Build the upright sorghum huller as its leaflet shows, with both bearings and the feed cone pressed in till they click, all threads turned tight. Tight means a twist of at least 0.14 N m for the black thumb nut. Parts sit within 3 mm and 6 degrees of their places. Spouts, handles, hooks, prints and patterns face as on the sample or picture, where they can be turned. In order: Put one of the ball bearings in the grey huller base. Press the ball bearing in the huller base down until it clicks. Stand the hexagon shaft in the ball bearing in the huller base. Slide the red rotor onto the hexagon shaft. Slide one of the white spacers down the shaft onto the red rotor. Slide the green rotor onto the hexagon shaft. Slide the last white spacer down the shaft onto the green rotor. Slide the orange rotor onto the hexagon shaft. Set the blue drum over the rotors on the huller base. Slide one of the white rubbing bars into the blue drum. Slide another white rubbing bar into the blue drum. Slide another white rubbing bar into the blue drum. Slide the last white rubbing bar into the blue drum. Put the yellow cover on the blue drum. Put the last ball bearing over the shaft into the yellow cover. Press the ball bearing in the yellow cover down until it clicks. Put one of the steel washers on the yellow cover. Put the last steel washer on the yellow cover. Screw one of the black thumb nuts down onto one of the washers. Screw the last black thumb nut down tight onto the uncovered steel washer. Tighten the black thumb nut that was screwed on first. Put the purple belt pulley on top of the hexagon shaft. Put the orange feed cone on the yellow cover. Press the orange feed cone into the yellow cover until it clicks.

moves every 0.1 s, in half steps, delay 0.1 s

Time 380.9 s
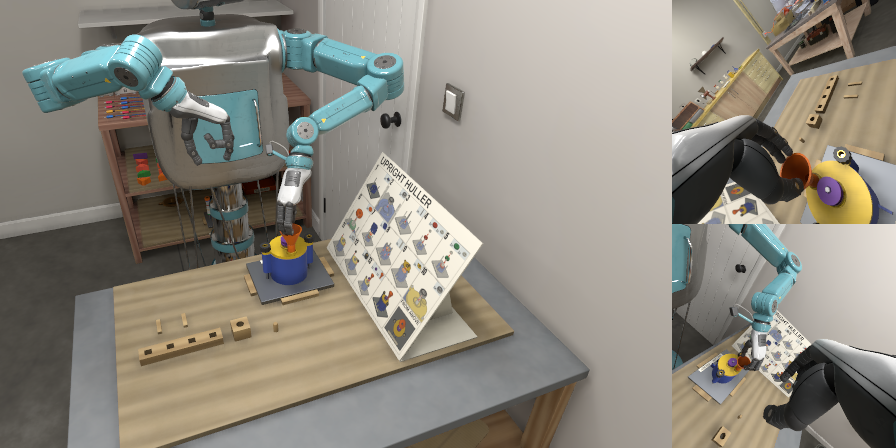C534 R441608471500600500593500538025t515519624i515575625m506543574e362581494 L474668502500600501514499599034t515478624i524429625m507429625e534597568

Lt500499500i500501500m500501500
Lt500496499i500503499m500503499
Lt500501500i500501500m500499500
Li500499500m500499500
Li500499501
Li500499500
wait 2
L500504500
L500510500
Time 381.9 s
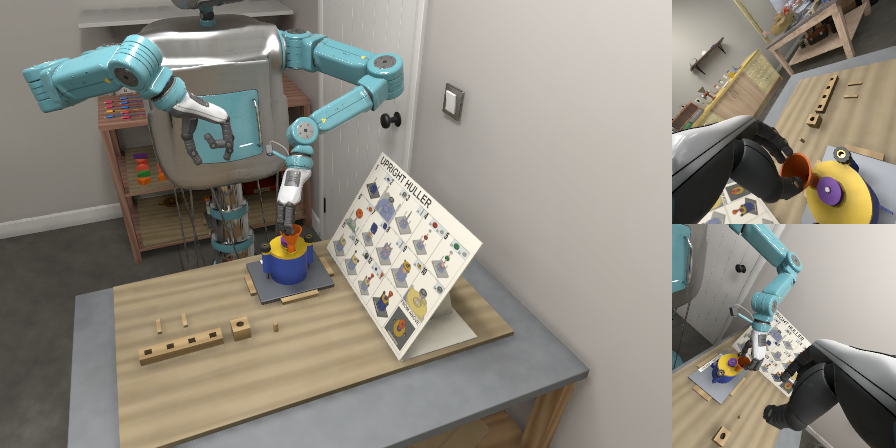C534 R441608471500600500593500538025t515519624i515575625m506543574e362581494 L474668502500600501514499599031t515476624i524430625m506430625e534597568

L500514502
L501516502
L503520505
L505526505
L505532505t500496500i500501500m500501500
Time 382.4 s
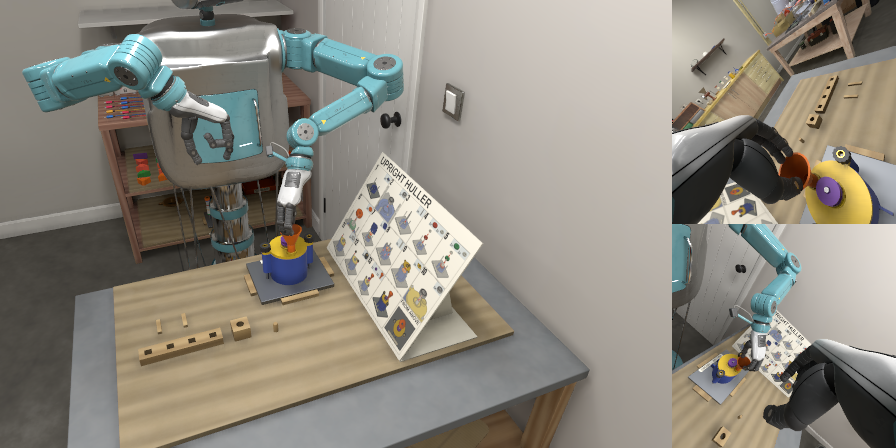C534 R441608472500600500593500538025t515519624i515575625m506543574e362581494 L474669502500600500514500599031t515476624i524431625m506430625e534598568

L507536506t501492499i499503500m500503500
Lm500503500
L507532506
L505524503t501492499
L504514501t501493499
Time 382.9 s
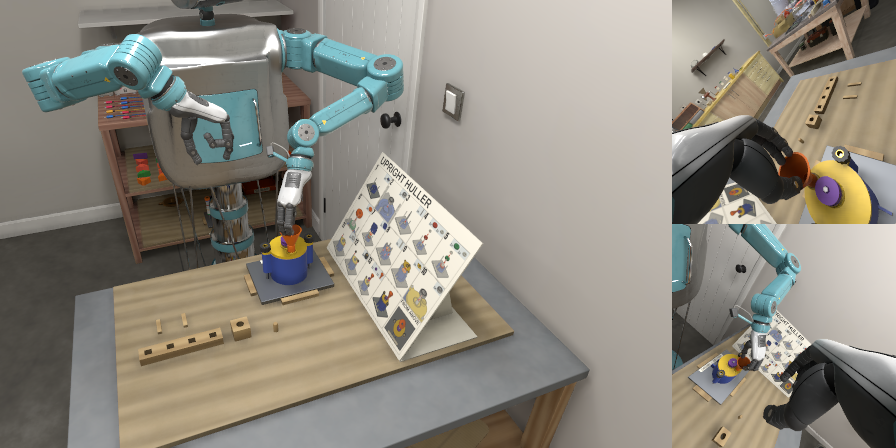C534 R441608472500600500593500538025t515519624i515575625m506543574e362581494 L474669502499600500514501599029t515475624i524430625m506433624e534599569

L500506500t500494500
L500496502t499506501i500499501m500497501
hold
L500496500
hold
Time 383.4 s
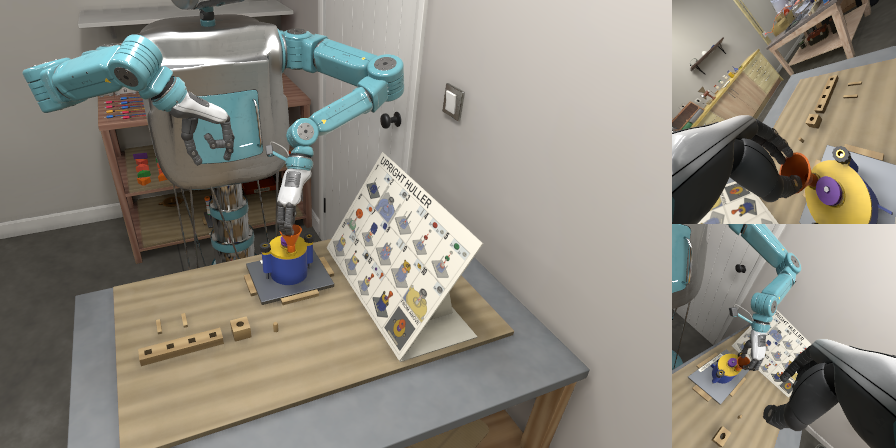C534 R441608471500600500593500538025t515519624i515575625m506543574e362581494 L474669502500600501514499599029t515475624i523430626m506431625e534598569

L500500500m500499500
L500494502t500506500i500494499m500494500
L499486504t500511500i500489499m500488500
L502472511t501516500i500484500m500484500
L505460524t501515500i500486500m500486500
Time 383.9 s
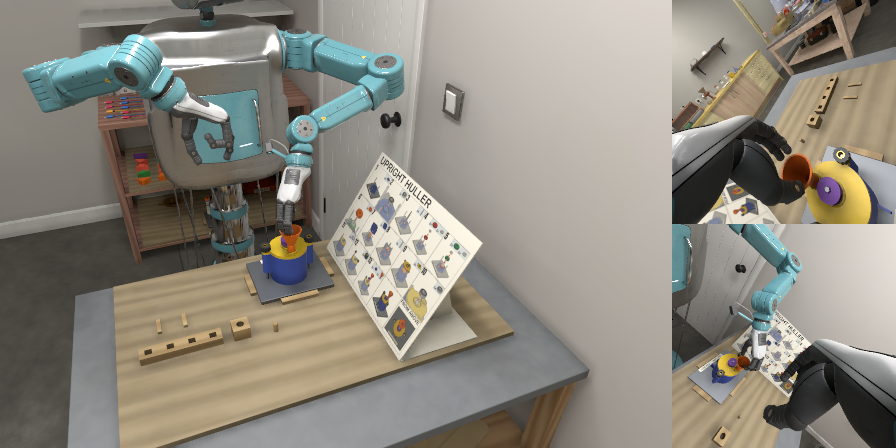C534 R441608471500600500593500538025t515519624i515575625m506543574e362581494 L474666503500600501514499599046t515483624i523423625m507422626e534597569

L506454534
L506456543t500505500
L506460545
L504462544
L504468536
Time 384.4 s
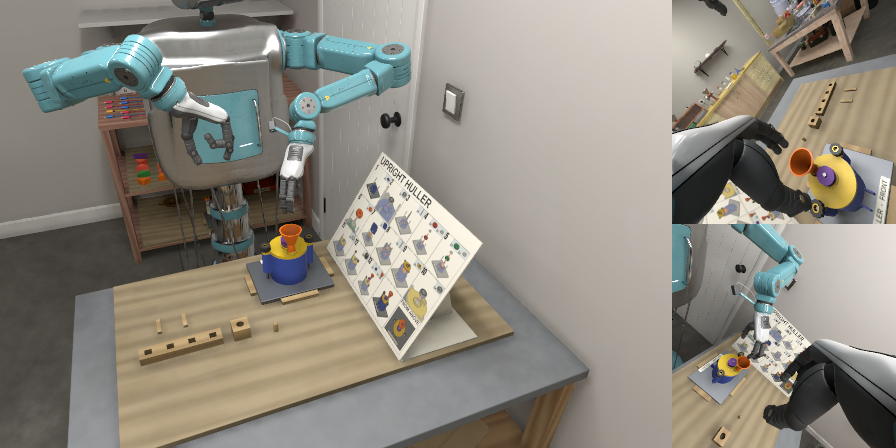C534 R441608471500600500593500538025t515519624i515575625m506543574e362581494 L476655513500600500514500599070t515496624i523411625m507411625e539592576

L503476523e509482516
L503488513e504486509
hold
hold
hold
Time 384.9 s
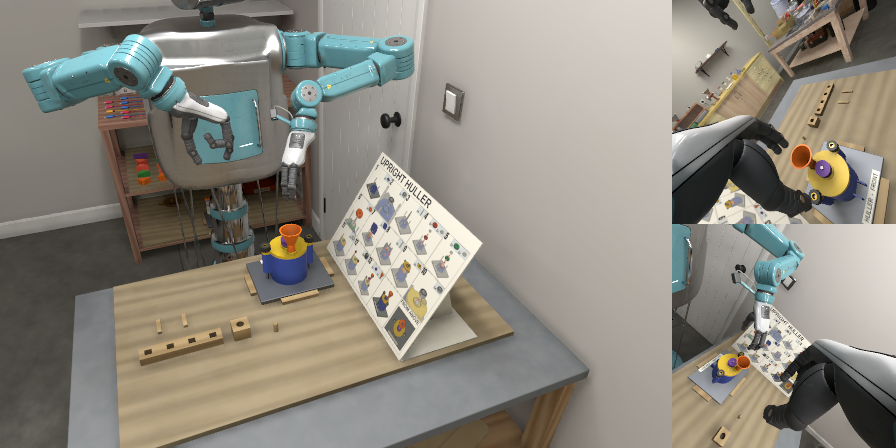C534 R441608471500600500593500538025t515519624i515575625m506543574e362581494 L476651517500600501514499599070t515496624i523411625m507411625e541588580

hold
hold
hold
hold
hold
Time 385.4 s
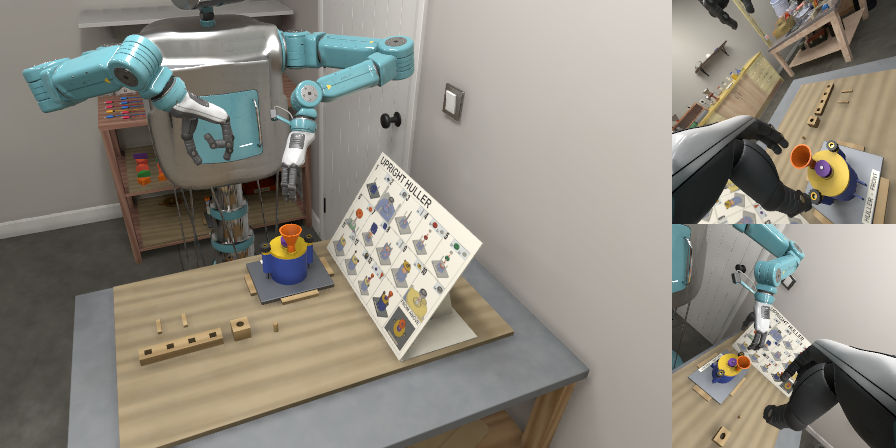C534 R441608471500600500593500538025t515519624i515575625m506543574e362581494 L476651517500600501514499599070t515496624i523411625m507411625e541588580

hold
hold
hold
hold
hold
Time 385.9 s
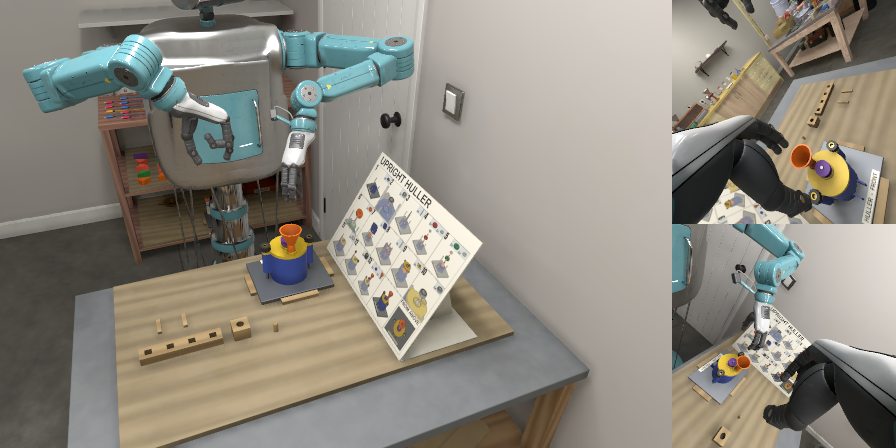C534 R441608471500600500593500538025t515519624i515575625m506543574e362581494 L476651517500600501514499599070t515496624i523411625m507411625e541588580

done
